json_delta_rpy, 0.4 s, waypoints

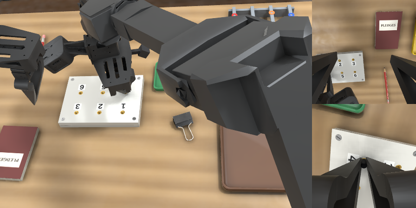R 411 -123 30, -1 0 -100, -93 -38 1, 6. L 284 -11 170, 0 0 -100, 2 100 0, 66. Camera -2 -323 592, 55 19 -81, 18 -98 -11

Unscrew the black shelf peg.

{"right": {"position": {"x": -1.5, "y": -1.4, "z": 1.0}, "rotation": {"roll": 0.6, "pitch": 0.4, "yaw": 50.9}, "grip": 0.00}, "left": {"position": {"x": 0.0, "y": 0.0, "z": 0.1}, "rotation": {"roll": -0.1, "pitch": 0.0, "yaw": 0.0}}}
